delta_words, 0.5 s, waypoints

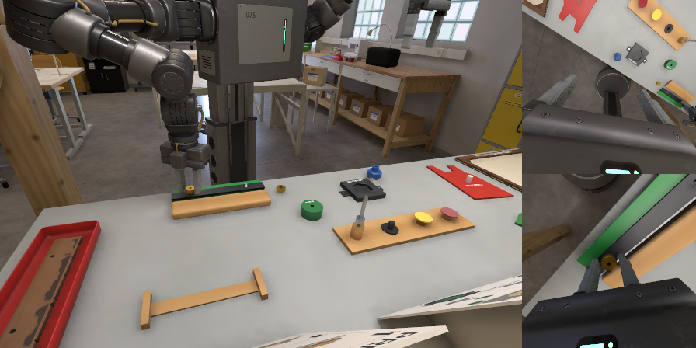R -175 373 589, 0 100 0, 97 0 -26, 34. L 408 29 762, 0 100 0, -81 0 -58, 110. Camera 414, 1 49 87, 100 -3 0

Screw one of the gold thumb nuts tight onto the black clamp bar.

R left 1 down 1 ccw 67 L right 0 ccw 1
